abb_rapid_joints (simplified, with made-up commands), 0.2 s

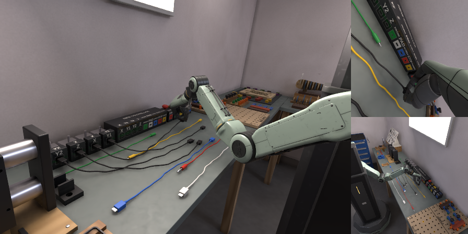R joints 113 42 80 -6 -77 -38, -255 -683 61, -50 0 -86, 4 -100 -3, 4, tips 19 41 148, 21 73 151, 8 54 76, -14 51 67. Torso joints 468. Base. Camera 631 -128 425, -78 -53 -33, -58 81 9
MoveAbsJ [113.3,42.0,79.6,-6.3,-76.9,-37.6], v10, fine, tool0;
g_MoveTo 3.6;
Set_thumb [18.8,40.8,148.5];
Set_index [20.9,73.4,150.8];
Set_middle [8.1,53.7,76.1];
Set_ring [-13.6,51.1,67.5];
Set_torso [467.9];
Set_base [0.0,0.0,0.0];

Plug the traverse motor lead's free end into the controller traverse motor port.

MoveAbsJ [111.1,38.8,86.7,-1.8,-79.5,-42.1], v300, fine, tool0;
g_MoveTo 0.0;
Set_thumb [20.9,54.3,145.0];
Set_index [23.4,58.4,146.3];
Set_middle [8.1,53.7,75.9];
Set_ring [-13.6,51.0,67.3];
